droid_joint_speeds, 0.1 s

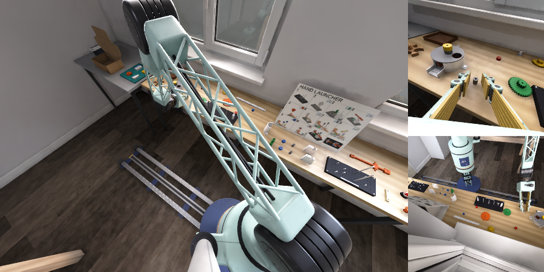R joints -38 65 97 -117 48 -19, 928 424 33, 82 -20 -54, -24 -97 0, 36. Torso joints 149. Base. Camera 49 213 804, 54 3 -84, 5 -100 0

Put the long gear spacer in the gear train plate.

[0.00, 0.00, 0.00, 0.00, 0.00, 0.00, 1.00, 0.000, 0.000, 0.000, 0.00]
